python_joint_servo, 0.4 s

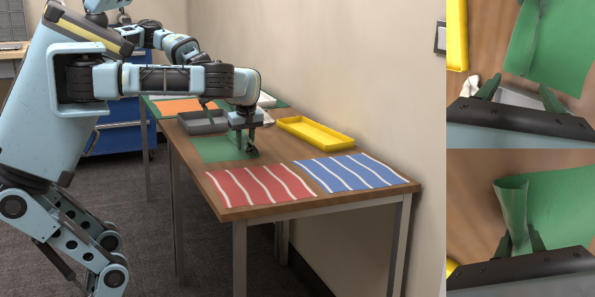R joints 118 17 -106 77 -84 64 -31, 578 -44 798, 4 17 -98, -100 0 -4, 31. L joints 126 37 -108 108 -109 59 -14, 552 119 858, 36 -18 -92, -93 1 -36, 78. Torso joints 375. Base. Camera 9 -1609 1381, 28 90 -34, 95 -30 -1
right.servo_j([2.057, 0.293, -1.852, 1.345, -1.473, 1.117, -0.544])
right.gripper.move(0.031)
left.servo_j([2.192, 0.638, -1.880, 1.893, -1.894, 1.038, -0.246])
left.gripper.move(0.078)
torso.move(0.375)
base.move(0.000, 0.000, 0.000)

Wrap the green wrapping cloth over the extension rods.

right.servo_j([2.108, 0.346, -1.923, 1.554, -1.735, 0.987, -0.305])
right.gripper.move(0.026)
left.servo_j([2.190, 0.605, -1.846, 1.765, -1.663, 1.098, -0.413])
